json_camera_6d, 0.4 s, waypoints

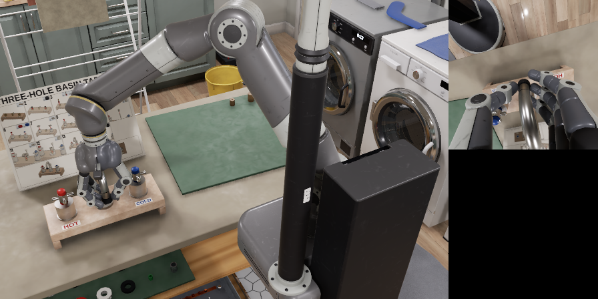R -311 117 1302, 1 80 60, -99 9 -11, 23, tips 0 -22 176, 30 17 177, 0 24 179, -30 17 177. Base. Camera 1054, -2 -79 -61
{"arm": {"position": [-0.311, 0.117, 1.302], "rotation": [0.141, 0.594, -0.792, -0.990, 0.092, -0.107], "gripper": 0.023, "thumb": [0.000, -0.022, 0.176], "index": [0.030, 0.017, 0.177], "middle": [0.000, 0.024, 0.179], "ring": [-0.030, 0.017, 0.177]}, "base": [0.000, 0.000, 0.000]}

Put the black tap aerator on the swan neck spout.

{"arm": {"position": [-0.311, 0.114, 1.300], "rotation": [0.227, 0.583, -0.780, -0.974, 0.143, -0.176], "gripper": 0.007, "thumb": [0.000, -0.017, 0.174], "index": [0.030, 0.017, 0.177], "middle": [0.000, 0.016, 0.177], "ring": [-0.030, 0.017, 0.177]}, "base": [0.000, 0.000, -0.001]}
